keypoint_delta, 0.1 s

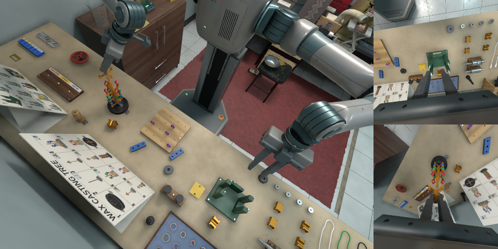R -254 566 531, -51 86 1, -1 0 -100, 15. L 310 575 147, -15 97 -21, 81 0 -58, 35. Base. Camera 1696, 11 88 46, 99 -12 0

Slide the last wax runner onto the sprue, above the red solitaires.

R501501498501501486501501517 L501500499499501501499501501 B500500500
